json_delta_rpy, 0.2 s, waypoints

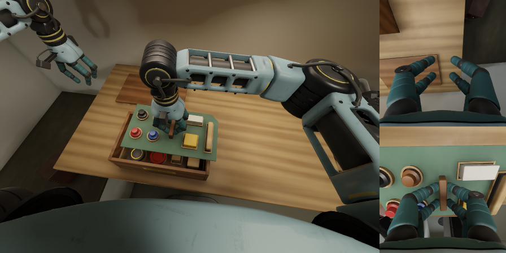R 351 81 949, 0 -1 -100, -7 -100 1, 8, tips 19 -12 130, 19 12 131, -19 13 130, -19 -12 130. L 512 419 975, 0 0 -100, 17 99 0, 28, tips 19 22 131, 19 -22 131, -19 -21 131, -19 22 131. Base. Camera 121 8 1353, 50 4 -87, 8 -100 0

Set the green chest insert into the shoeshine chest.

{"right": {"position": {"x": -0.3, "y": 0.5, "z": -5.1}, "rotation": {"roll": 0.3, "pitch": -0.1, "yaw": 0.1}, "grip": 0.00, "thumb": {"thumb_x": 0.0, "thumb_y": 13.1, "thumb_z": -6.0}, "index": {"index_x": 0.0, "index_y": -23.5, "index_z": -12.6}, "middle": {"middle_x": 0.0, "middle_y": -22.4, "middle_z": -11.7}, "ring": {"ring_x": 0.0, "ring_y": 22.0, "ring_z": -11.0}}, "left": {"position": {"x": 0.0, "y": -0.2, "z": 0.0}, "thumb": {"thumb_x": 0.0, "thumb_y": 0.4, "thumb_z": 0.0}, "index": {"index_x": 0.0, "index_y": -0.1, "index_z": -0.5}, "middle": {"middle_x": 0.0, "middle_y": -0.3, "middle_z": 0.1}, "ring": {"ring_x": 0.0, "ring_y": 0.3, "ring_z": 0.1}}, "base": {"forward": 0.0, "left": -0.2, "turn_left": 0.0}}
